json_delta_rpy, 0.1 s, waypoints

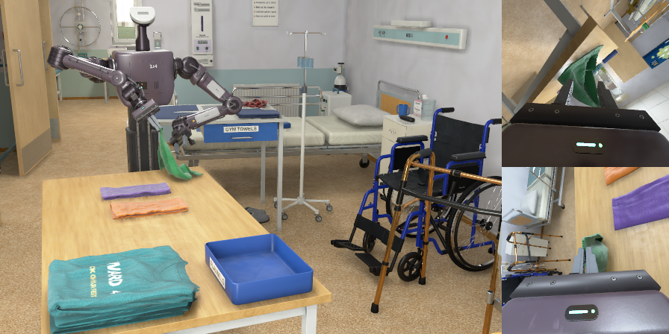R 592 -35 1059, 59 44 -67, 3 -85 -53, 3. L 406 100 920, 92 -20 -33, 38 61 70, 46. Base. Camera 2888 -459 1530, -90 33 -27, 34 94 0

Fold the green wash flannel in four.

{"right": {"position": {"x": 1.0, "y": -0.3, "z": 9.5}, "rotation": {"roll": -2.5, "pitch": -3.1, "yaw": 0.1}, "grip": 0.00}, "left": {"position": {"x": 1.3, "y": -3.2, "z": 6.1}, "rotation": {"roll": -3.7, "pitch": 0.6, "yaw": 1.3}}, "base": {"forward": 0.4, "left": -0.6, "turn_left": 0.0}}
